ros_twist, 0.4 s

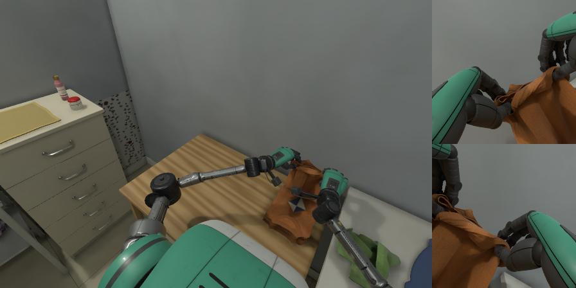R 751 -55 212, 72 9 -69, 69 4 72, 0, tips 21 45 122, 26 61 127, 5 56 125, -12 51 122, -27 52 110. L 749 66 215, 62 -40 -68, -65 23 -73, 0, tips 17 -44 121, 17 -61 126, 4 -58 125, -13 -52 122, -28 -54 110. Base. Camera 48 -37 812, 62 47 -63, 62 -79 3

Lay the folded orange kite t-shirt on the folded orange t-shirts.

right_twist: {linear: {x: -0.073, y: -0.003, z: -0.018}, angular: {x: 0.00, y: 0.00, z: 0.00}}
right_gripper: {position: 0.000}
right_thumb: {thumb_x: 0.000, thumb_y: 0.000, thumb_z: 0.000}
right_index: {index_x: 0.000, index_y: 0.000, index_z: 0.000}
right_middle: {middle_x: 0.000, middle_y: 0.000, middle_z: 0.000}
right_ring: {ring_x: 0.000, ring_y: 0.000, ring_z: 0.000}
right_little: {little_x: 0.000, little_y: 0.000, little_z: 0.000}
left_twist: {linear: {x: -0.073, y: -0.002, z: -0.016}, angular: {x: 0.00, y: 0.00, z: 0.00}}
left_gripper: {position: 0.000}
left_thumb: {thumb_x: 0.000, thumb_y: 0.000, thumb_z: 0.000}
left_index: {index_x: 0.000, index_y: 0.000, index_z: 0.000}
left_middle: {middle_x: 0.000, middle_y: 0.000, middle_z: 0.000}
left_ring: {ring_x: 0.000, ring_y: 0.000, ring_z: 0.000}
left_little: {little_x: 0.000, little_y: 0.000, little_z: 0.000}
cmd_vel: {linear: {x: 0.000, y: 0.000}, angular: {z: 0.000}}
